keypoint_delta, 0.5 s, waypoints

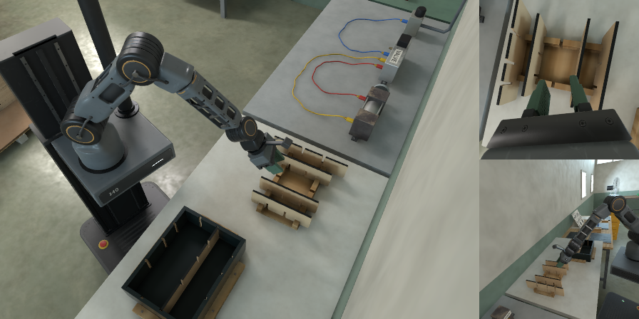R 124 944 665, 61 78 -10, -16 0 -99, 36. Base. Camera 1933, 0 81 59, 100 0 0

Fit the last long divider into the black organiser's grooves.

R622543632543449425507449437 B500500500
